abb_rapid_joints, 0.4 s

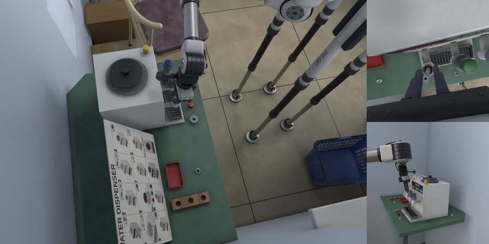R joints 38 100 -96 114 -95 79 -97, 716 137 185, 20 -3 -98, -10 -99 1, 24. Torso joints 680. Base. Camera 868 558 1121, -15 -32 -94, -95 30 5
MoveAbsJ [38.0,99.9,-96.0,113.6,-95.3,79.3,-97.4], vmax, fine, tool0;
g_MoveTo 23.9;
Set_torso [680.1];
Set_base [0.0,0.0,0.0];

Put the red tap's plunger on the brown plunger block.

MoveAbsJ [37.9,99.7,-96.4,113.6,-95.6,79.0,-97.3], vmax, fine, tool0;
g_MoveTo 6.9;
Set_base [-0.1,0.0,0.0];
